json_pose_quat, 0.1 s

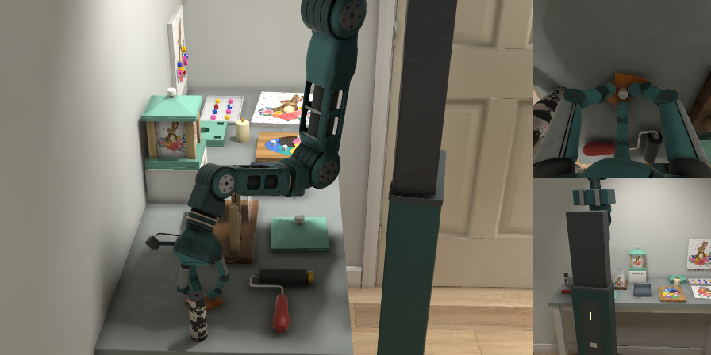R 294 297 26, 0 0 -100, -34 -94 0, 25, tips 0 -21 152, 18 10 153, -18 10 152. Base. Camera -138 1463 974, 21 -85 -48, -97 -23 -1
{"arm": {"position": [0.294, 0.297, 0.026], "rotation": [0.001, 0.985, -0.175, -0.001], "gripper": 0.025, "thumb": [0.000, -0.021, 0.152], "index": [0.018, 0.010, 0.153], "middle": [-0.018, 0.010, 0.152]}, "base": [0.000, 0.000, 0.000]}

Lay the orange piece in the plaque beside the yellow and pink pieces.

{"arm": {"position": [0.294, 0.297, 0.023], "rotation": [0.000, 0.985, -0.174, -0.001], "gripper": 0.023, "thumb": [0.000, -0.020, 0.152], "index": [0.016, 0.009, 0.152], "middle": [-0.018, 0.011, 0.152]}}
